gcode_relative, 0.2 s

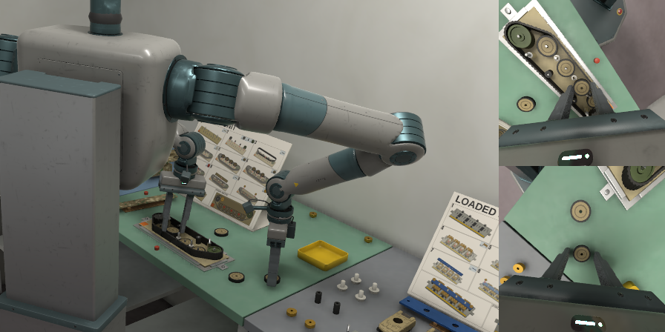R 361 -332 817, 0 0 -100, 98 19 0, 60. L 460 3 841, -7 12 -99, -51 85 14, 43. Base. Camera -1062 -639 1658, 90 25 -35, 30 -95 8

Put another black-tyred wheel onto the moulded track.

T1 G91 G1 X0.0 Y0.0 Z0.0 A0.0 B0.0 C0.0 S20.4
T2 G91 G1 X0.0 Y0.0 Z0.0 A0.0 B0.0 C0.0 S32.6
